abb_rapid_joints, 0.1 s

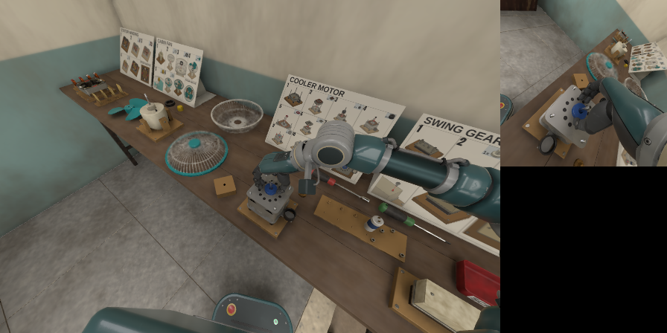R joints 84 46 -85 123 87 -55 1, 416 14 141, -1 1 -100, 25 97 1, 40, tips 15 19 125, 24 74 125, 6 74 125, -10 41 65, -22 39 58. Torso joints 645. Base. Camera 129 13 563, 63 13 -76, 20 -98 0
MoveAbsJ [84.5,46.1,-85.3,122.8,87.0,-55.3,0.9], vmax, fine, tool0;
g_MoveTo 39.6;
Set_thumb [15.0,19.2,124.6];
Set_index [24.0,73.7,125.4];
Set_middle [6.4,74.0,125.4];
Set_ring [-10.1,40.7,64.9];
Set_little [-21.7,39.4,58.2];
Set_torso [645.0];
Set_base [0.0,0.0,0.0];

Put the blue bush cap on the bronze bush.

MoveAbsJ [85.2,46.4,-84.5,122.8,88.3,-56.1,0.6], vmax, fine, tool0;
g_MoveTo 39.3;
Set_thumb [15.7,19.1,124.6];
Set_index [24.0,73.8,125.4];
Set_middle [6.4,74.5,125.4];
Set_ring [-10.2,40.7,65.7];
Set_little [-21.2,39.4,59.2];
Set_base [-0.1,-0.2,0.0];
